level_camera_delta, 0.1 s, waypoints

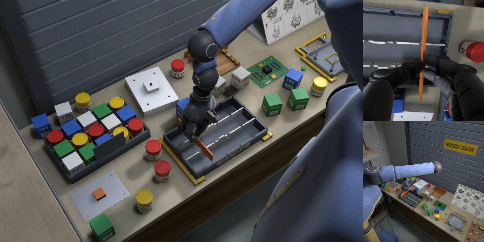R 52 1150 832, -8 99 -6, -81 -10 -58, 0, tips 0 -10 175, 15 10 177, -15 10 178. Base. Camera 1268, 0 79 61, 100 0 0

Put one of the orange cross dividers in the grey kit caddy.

R500512502500499500500t500526485i500478489m500478489 B499500500
